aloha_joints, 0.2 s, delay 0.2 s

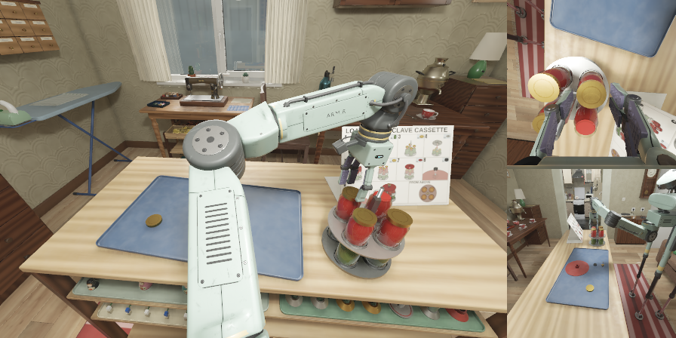R joints -22 113 79 90 -114 -100 8, 681 -233 211, 0 0 -100, 99 17 0, 61. Torso joints 611. Base. Camera 244 6 558, 82 6 -57, 7 -100 0
[-0.389, 1.974, 1.371, 1.571, -1.981, -1.753, 0.141, 0.51, 0.611, 0.000, 0.000, 0.000]

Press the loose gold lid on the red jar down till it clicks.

[-0.387, 1.977, 1.367, 1.566, -1.983, -1.759, 0.143, 0.25, 0.611, 0.000, 0.000, 0.000]
